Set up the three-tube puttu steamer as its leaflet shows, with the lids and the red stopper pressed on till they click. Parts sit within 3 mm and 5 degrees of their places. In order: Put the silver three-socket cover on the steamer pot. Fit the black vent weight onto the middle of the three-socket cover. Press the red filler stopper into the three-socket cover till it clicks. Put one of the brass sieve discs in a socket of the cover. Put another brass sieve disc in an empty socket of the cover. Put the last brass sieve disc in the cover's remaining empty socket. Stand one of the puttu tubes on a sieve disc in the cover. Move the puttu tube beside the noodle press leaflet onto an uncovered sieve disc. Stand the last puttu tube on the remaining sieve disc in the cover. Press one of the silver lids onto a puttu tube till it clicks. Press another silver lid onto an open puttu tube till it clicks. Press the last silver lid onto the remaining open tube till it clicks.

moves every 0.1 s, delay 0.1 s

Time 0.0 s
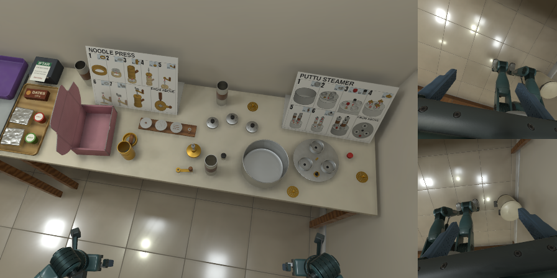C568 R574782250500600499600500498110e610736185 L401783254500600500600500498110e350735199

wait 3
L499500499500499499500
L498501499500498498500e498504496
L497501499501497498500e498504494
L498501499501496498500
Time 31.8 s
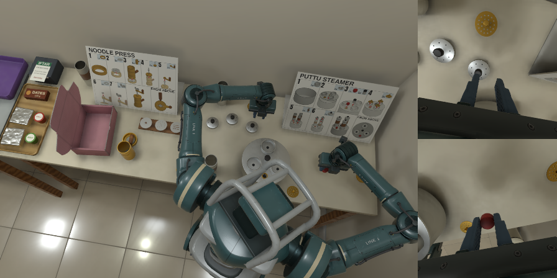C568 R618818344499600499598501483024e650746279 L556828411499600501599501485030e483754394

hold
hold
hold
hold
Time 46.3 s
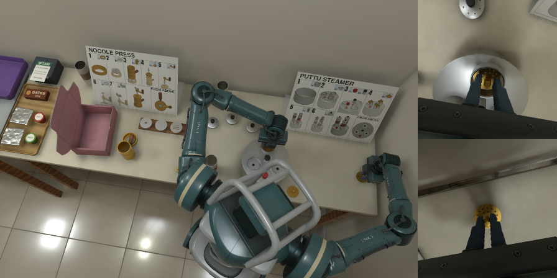C568 R670847347499600500485500401011e651763280 L561820372499600500599501484021e491748394

R499477500500485500500 L505464491500494500500
R500477500500477500500 L512464482500489500500
R500477500500472500500 L521475470500485500500
R500476500500472500500 L527491461500482501509e540486488
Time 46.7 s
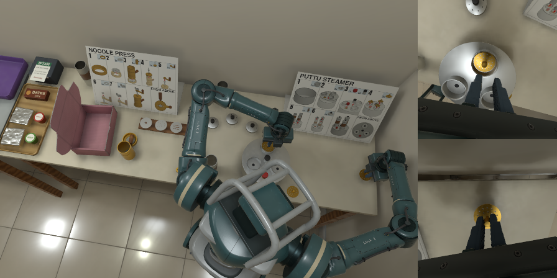C568 R670837347499600500511500401011e651759278 L565806367500600501600500495021e492741392

R500477500500475500500 L529504457500480501500e544490486
R500481500500480500500 L529512458500479500500
R500490500 L528519459499478500500
R500497500500497500500 L527524462499478500500
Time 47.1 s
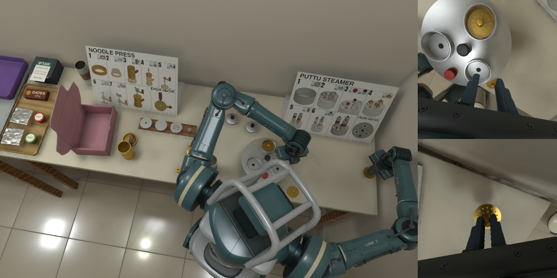C568 R670829347499600500541500409011e652755276 L575807351499600501598501520030e510737386

R500500500 L525529464500478500500
L523533467500479500500
L520538471500481499500
L516539477500484499500
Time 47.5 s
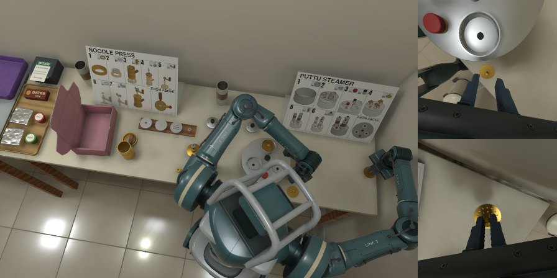C568 R670828347499600500543500410011e652755276 L586821334499600500585501552030e527742379

L510535486500488500500
L505527494500492500500
L502515498500496499500
hold
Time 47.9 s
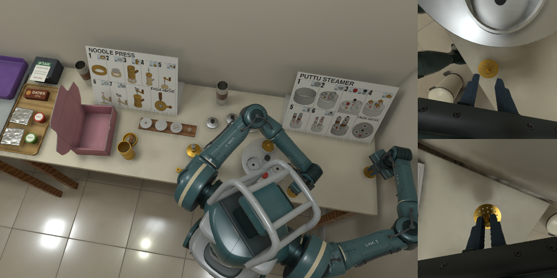C568 R670828347499600500543500410011e652755276 L590833329499600500577501564030e536749373

hold
hold
hold
L501509500
L502518500
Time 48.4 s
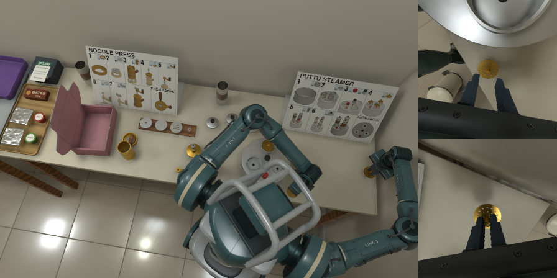C568 R670828347499600500543500410011e652755276 L590834329500600500576500565030e536750373

L502524501
L502525501
L501523500
L500518500
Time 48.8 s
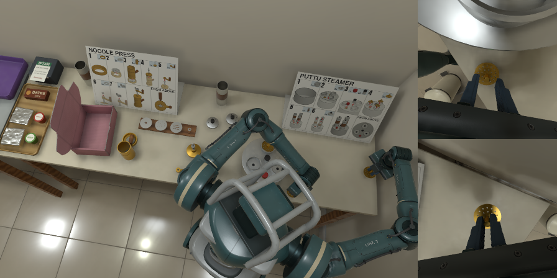C568 R670828347499600500543500410011e652755276 L591844329500600500576500565030e538755373

L500510500500499500500
hold
L500500500500500500500
hold
L500500500500500500470
hold
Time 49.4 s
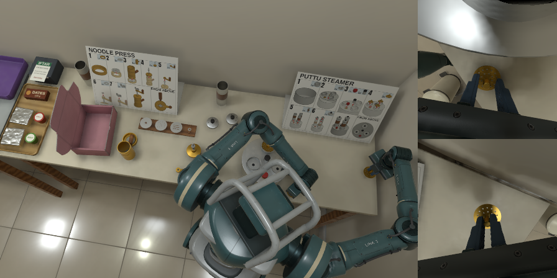C568 R670828347499600500543500410011e652755276 L591848329500600500576500565030e539759372

hold
hold
hold
hold
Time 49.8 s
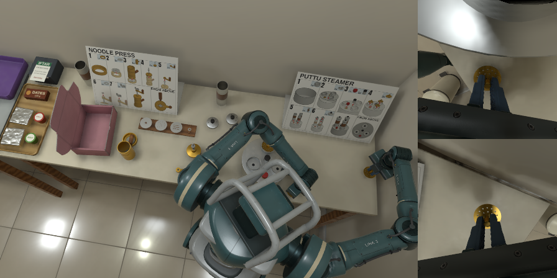C568 R670828347499600500543500410011e652755276 L591848329500600500576500565012e539759372

L500498500e501496499
L500487500e499489500
L499474500500501500500
L497461500500502500500
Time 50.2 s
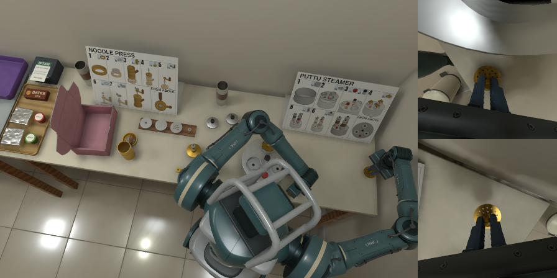C568 R670828347499600500543500410011e652755276 L591847329500600500576500565011e539756372

L496453502500502500500
L492449504500503500500
L488449506500503500500
L483451508499503501500
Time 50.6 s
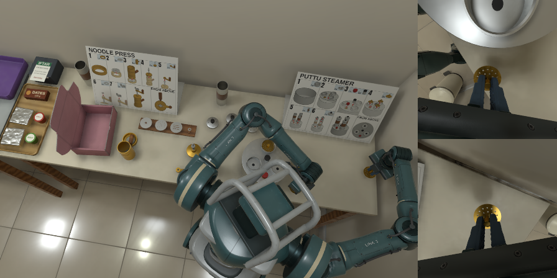C568 R670828347499600500543500410011e652755276 L590831329500600500577500564011e534746374

L477454511499504501500
L470460515500504500500
L464467518500504500500e459479515
L459477521500504501500
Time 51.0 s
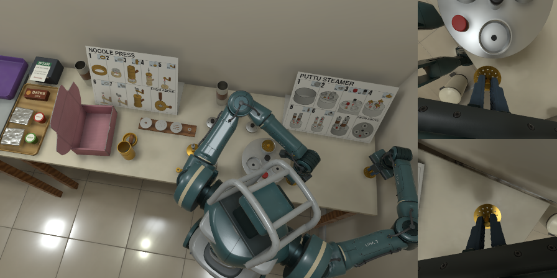C568 R670828347499600500543500410011e652755276 L582811334500600499580500560011e521736380

L455486523500503501500
L454496524500503500500
L454505524500503500500
L455514523500503501500e451510512
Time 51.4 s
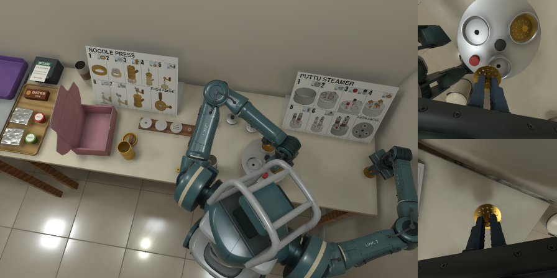C568 R670828347499600500543500410011e652755276 L562802344500600500584500555011e501732387

L459520521500503501500e456512508
L470523515
L481523510
L492515505
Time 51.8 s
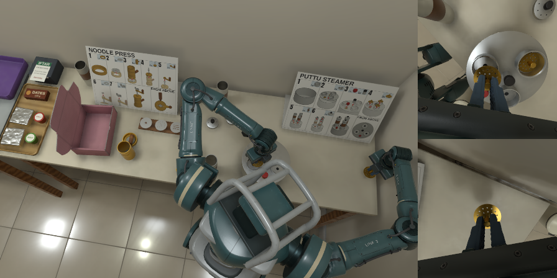C568 R670828347499600500543500410011e652755276 L545809353500600499586501552011e482738392

L497505501
hold
hold
L501500500
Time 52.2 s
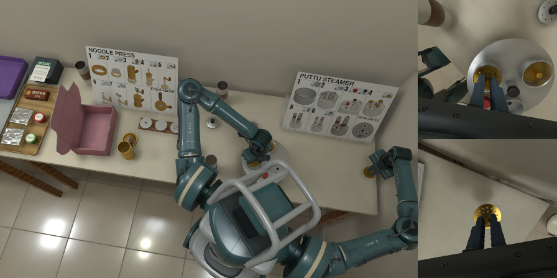C568 R670828347499600500543500410011e652755276 L543813354499600499586501552011e480740392

L502501500
L502502498
L502503497
L502503497
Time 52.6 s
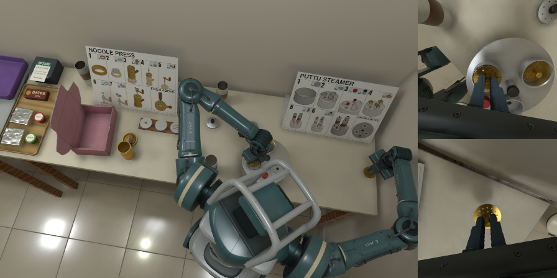C568 R670828347499600500543500410011e652755276 L544813354499600499586501552011e481740392

L502503498
L502503498
L501504499
L501505500
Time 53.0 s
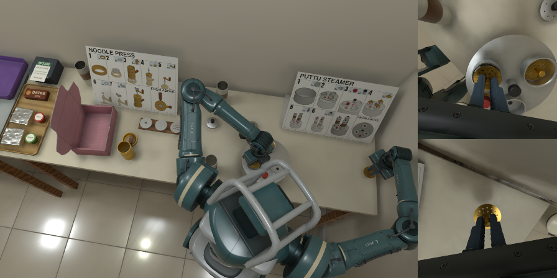C568 R670828347499600500543500410011e652755276 L545814353499600499586501552011e483740392

L500505500
L500505500
L500506500
L500506500
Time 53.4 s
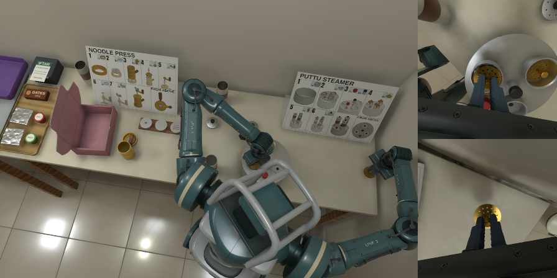C568 R670828347499600500543500410011e652755276 L545816352500600499586501552011e484741393

L500505500
L500505500
L500505500
L500505500
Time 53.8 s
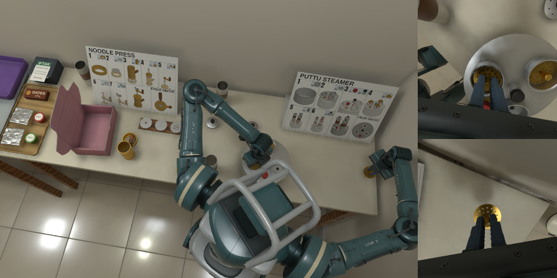C568 R670828347499600500543500410011e652755276 L545819352500600499586501552011e484743393

L500505500
L500505500
L500505500
L500500500
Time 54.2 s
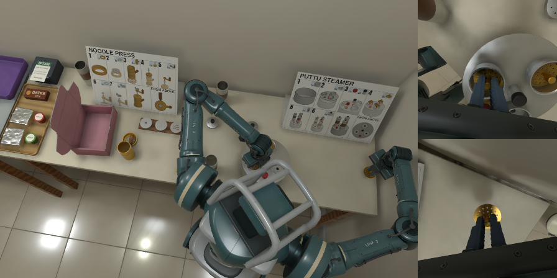C568 R670828347499600500543500410011e652755276 L545821352500600499586501551011e485744393

hold
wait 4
L500500500500500500510
hold
hold
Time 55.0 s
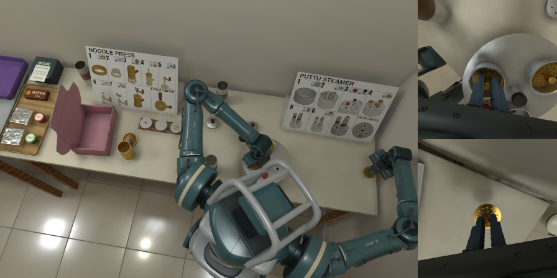C568 R670828347499600500543500410011e652755276 L545821352500600499586501552012e485744393

hold
hold
R493498500 L500492500
R481495500 L500479500
R468491500500499500500 L495471510500502500500
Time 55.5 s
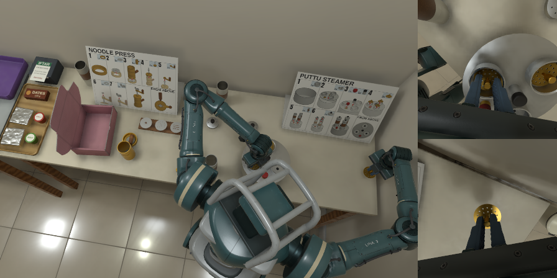C568 R669828347499600500543500410011e652755275 L545820352500600499586501552021e484744393

R457489500 L489471527500505500500
R450487501500499500500 L485476542500506500500
R448487501500499500500 L482482549500507500540
R448487501500498501500 L481487551500508500540e461505493
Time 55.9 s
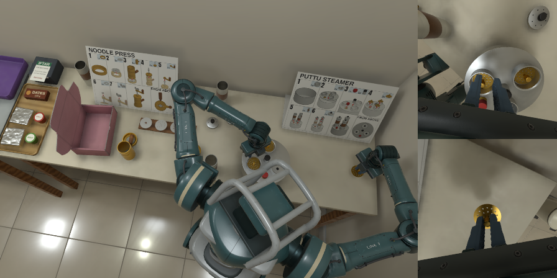C568 R653824347500600500544500410011e652751273 L541809362500600500588501547021e472741392

R447488500e495487508 L481490553501509500540e466506493
R447488500 L481492553501510500539e472506493
R447488501500498500500 L481493553501510500500
R447488501 L481494553501510500500
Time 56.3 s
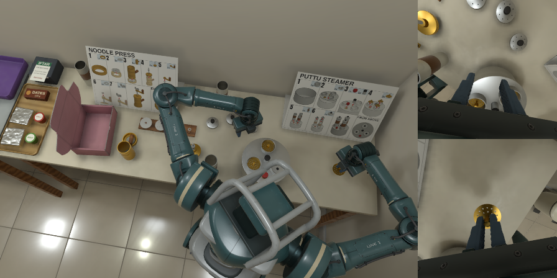C568 R631819347499600500546501411011e650746275 L533804384499600500593501536051e458744389

R447489500499498501500 L481495553501510500500
R447490500 L481496553501511499500
R447490501500498501500 L481497553501510499500
R447490501e483487525 L480498553501510500500e500501500
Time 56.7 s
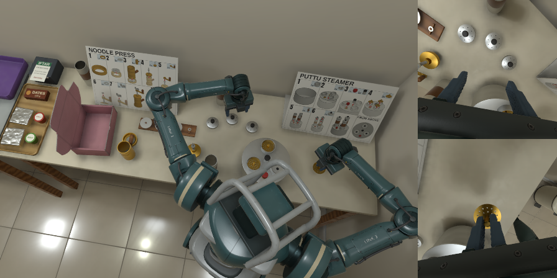C568 R611815347499600499548500412011e646742283 L526802404499600500597501524072e452747388

R447491500500498500500 L480499554501509500500e505499502
R447493500 L481501554501509500500
R447495500 L482504552501508500500
R454500501500499501500 L485508545501507500500
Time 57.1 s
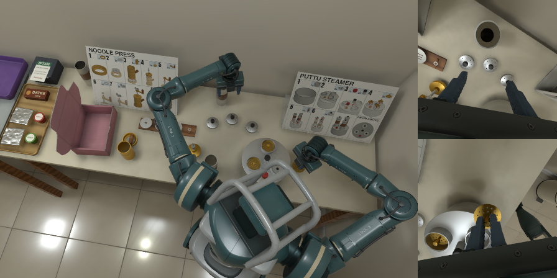C568 R586810347500600499550500414011e638737295 L517801429500600500600500509072e454748388

R465506500 L489512535501505500500
R480507500 L494510521
R492504500 L498505508501501500500
hold
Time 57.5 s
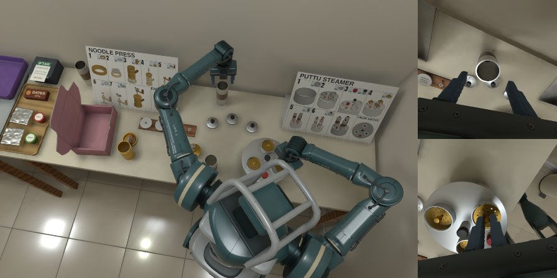C568 R572812347499600499551500414011e631737304 L512805444500600499600500502072e459750391

hold
hold
R500501500
R499502500
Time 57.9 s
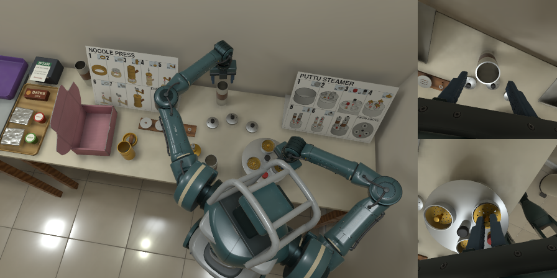C568 R571812347499600499551500414011e631737304 L512805444500600500600500501072e458750391

R498503500
R498503500
R498503500
R497503500
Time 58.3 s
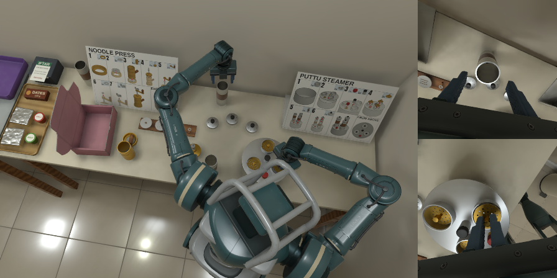C568 R570813347499600499551500414011e630737305 L512805444500600500600500501072e458750391

R498504500
R499505500
R500505500
R500505500
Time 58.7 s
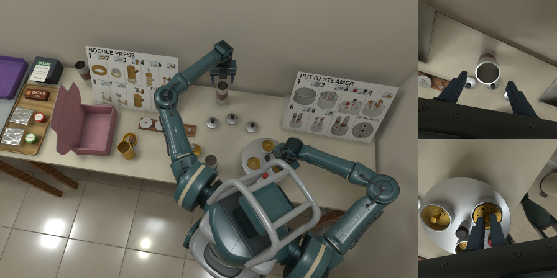C568 R569815347499600499551500414011e630738306 L512805444500600500600500501072e458750391

R500505500
R500505500
R501506500
R500506500
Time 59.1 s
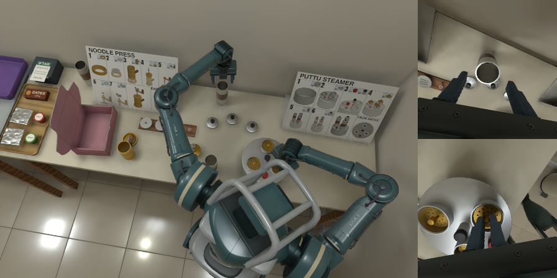C568 R569817347499600499551500414011e630739306 L512805444500600500600500501072e458750391

R500505500
R500505500
R500505501e498499502
R500505501
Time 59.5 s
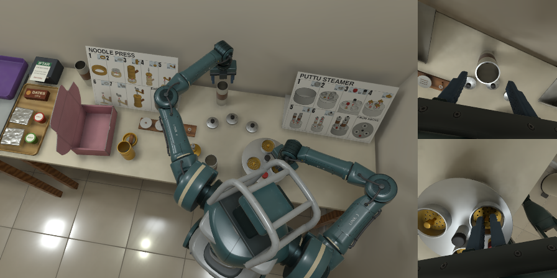C568 R570820347499600499551500414011e630741307 L512805444500600500600500501072e458750391

R500505500
R500506500
R500500500
hold
hold
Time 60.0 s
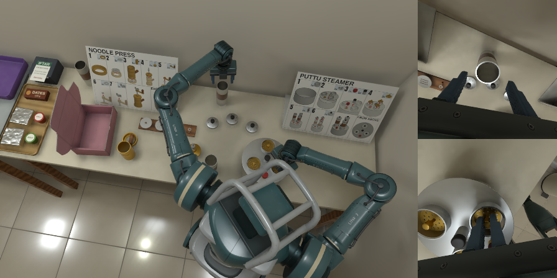C568 R569820347499600499551500414011e629740307 L512805444500600500600500501072e458750391

L500499500
hold
hold
L500511500
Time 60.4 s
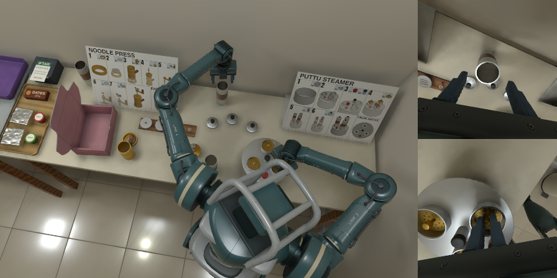C568 R569820347499600499551500414011e629740307 L512805444500600500600500501072e458750391

L500524501
L500533501
L500534501
L500529500
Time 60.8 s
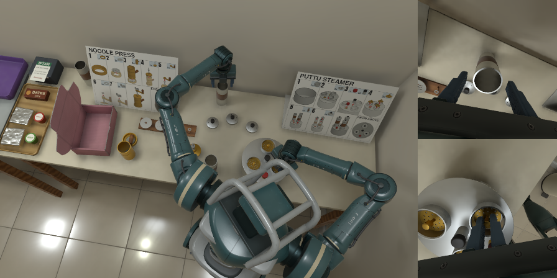C568 R569820347499600499551500414011e629740307 L512815445500600500600500501072e459753391

L500522500
L500512500
L500505500
hold
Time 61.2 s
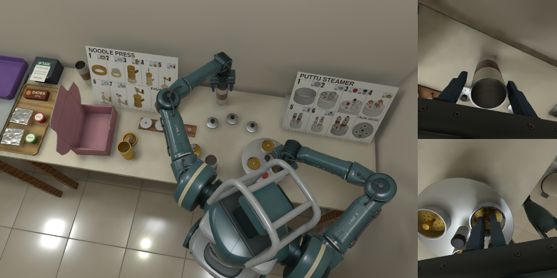C568 R569820347499600499551500414011e629740307 L512823445500600500600500501072e459756392

hold
R500500500500500500510 L500499500500500500460
L500499500500500500460
L500500500500500500460
L500500500500500500460
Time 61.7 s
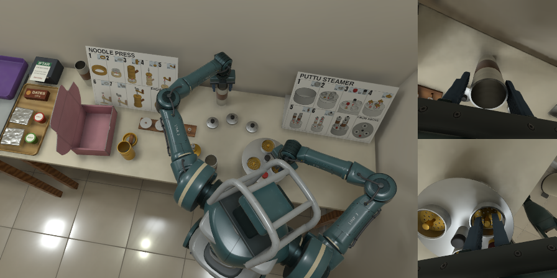C568 R569820347499600499551500414021e629740307 L512823445500600500600500501059e459756392

L500500500500500500490
L500500500500500500490
R500498500 L501499500500500500490
R500489500 L502489498
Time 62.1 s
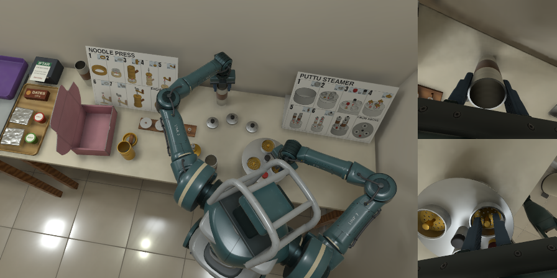C568 R569820347499600499551500414021e629740307 L512823445500600500600500501053e459756392

R502479499500499500500 L505477493
R509470494500496500500 L512468482500501500500
R519467490500492500500 L519466472500502500500
R530473485500487500500 L525466466500503500500e498484497
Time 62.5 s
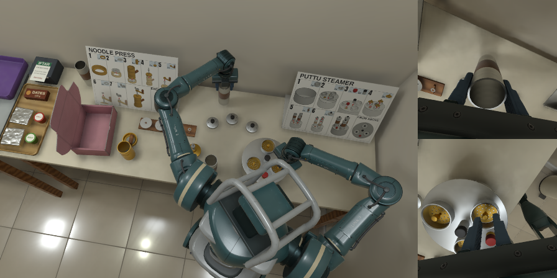C568 R572811346499600500554500416021e631737304 L515814440500600500600500500053e458753391

R538483481500484499540 L526469463e502483498
R542492479500484499540 L527472461499503500500
R541499480500485499540 L528473461499503500500
R531508485499489500538e517507473 L529473461499503500500
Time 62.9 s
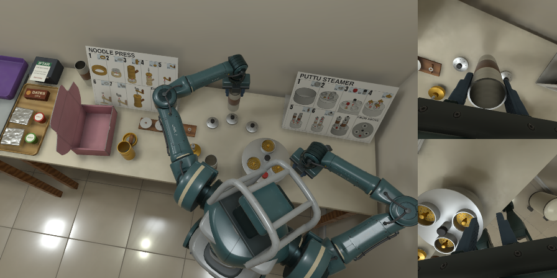C568 R586804339499600500569500428033e641736289 L525802426500600501600500497053e458747390

R520514491499493500500 L528475461500503500500
R509511496500496499500 L528477460500504500500
L528478460499503500500
L530478459499503500500
